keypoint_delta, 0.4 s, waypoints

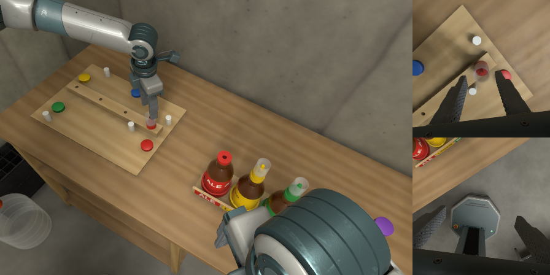R 100 461 41, 0 100 0, 37 0 -93, 128. L -110 720 573, 0 100 0, 51 0 -86, 52. Base. Camera 848, 9 83 55, 99 -10 0

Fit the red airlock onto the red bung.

R500500500 L500520499499499501499499501 B500500500
